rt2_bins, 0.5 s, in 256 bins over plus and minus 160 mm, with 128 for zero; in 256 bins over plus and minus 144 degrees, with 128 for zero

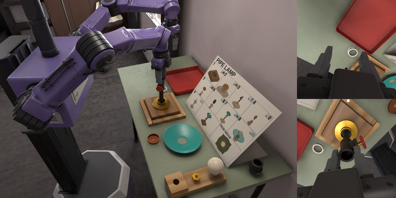R 477 106 965, 0 0 -100, -42 -91 0, 32. L 529 390 992, 0 0 -100, 69 -73 0, 59. Base. Camera 491 -720 1545, -7 76 -65, 100 5 -5

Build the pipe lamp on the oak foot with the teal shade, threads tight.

0 128 128 128 128 128 76 186 128 128 128 128 128 128 96 128 128 128
